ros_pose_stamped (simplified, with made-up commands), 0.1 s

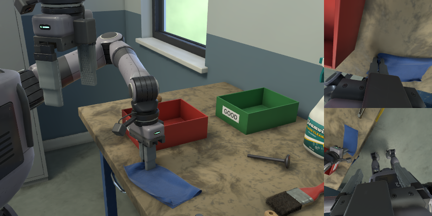R 336 56 305, 0 0 -100, 0 -100 0, 94. L 374 298 14, 4 -2 -100, 82 -56 5, 8. Camera 644 -379 485, -30 87 -39, 95 32 0
right_pose: {position: {x: 0.3361, y: 0.0563, z: 0.3046}, orientation: {x: -1.000, y: 0.000, z: 0.000, w: 0.000}}
right_gripper: {position: 0.0940}
left_pose: {position: {x: 0.3740, y: 0.2976, z: 0.0135}, orientation: {x: 0.884, y: 0.466, z: 0.014, w: 0.020}}
left_gripper: {position: 0.0079}

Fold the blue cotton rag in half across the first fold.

right_pose: {position: {x: 0.3365, y: 0.0565, z: 0.3045}, orientation: {x: -1.000, y: 0.000, z: 0.001, w: 0.000}}
left_pose: {position: {x: 0.3782, y: 0.2948, z: 0.0105}, orientation: {x: 0.884, y: 0.466, z: 0.013, w: 0.019}}
left_gripper: {position: 0.0080}
